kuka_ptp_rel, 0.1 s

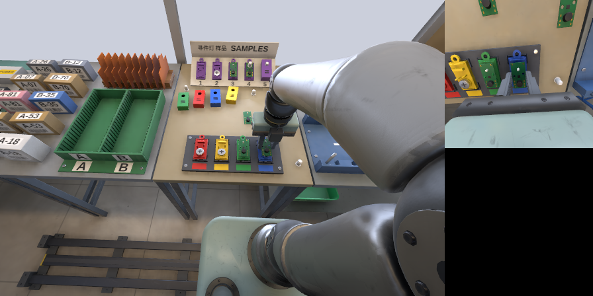R joints 22 -12 26 136 6 55 -2, 322 33 46, 0 0 -100, 2 -100 0, 29. Torso joints 315. Camera 2 153 513, 54 3 -84, 5 -100 0

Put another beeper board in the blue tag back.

PTP_REL {A1 0.01, A2 0.20, A3 -0.01, A4 0.28, A5 -0.08, A6 -0.46, A7 -0.01}
GRIP(25.3)
